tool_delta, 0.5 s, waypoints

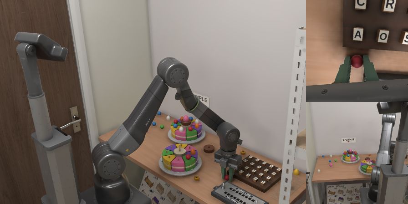R 269 984 1307, 0 100 0, 78 0 -62, 23. Base. Camera 999, -3 41 91, 100 7 0

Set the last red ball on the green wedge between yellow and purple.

R497482455500500503477
